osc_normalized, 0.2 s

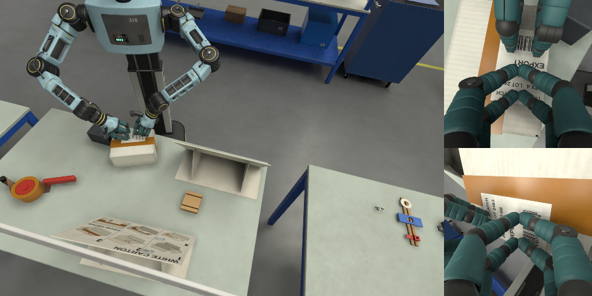R 477 -54 918, -2 57 -82, 3 -82 -57, 0, tips 18 -4 131, 19 7 131, -19 6 131, -19 -6 131. L 476 5 925, 10 -56 -82, -99 -17 -1, 0, tips 19 7 130, 19 -7 130, -19 -6 130, -19 7 130. Base. Camera 1230 251 1835, -56 14 -81, 13 99 8

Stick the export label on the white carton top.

[0.001, -0.039, -0.008, 0.000, 0.000, 0.000, 1.00, 0.000, -0.026, 0.016, 0.000, 0.042, 0.020, 0.000, 0.041, 0.023, 0.000, -0.042, 0.024, 0.000, 0.000, 0.000, 0.000, 0.000, 0.000, 1.00, 0.000, 0.000, 0.000, 0.000, 0.000, 0.000, 0.000, 0.000, 0.000, 0.000, 0.000, 0.000, 0.000, 0.000, 0.000]
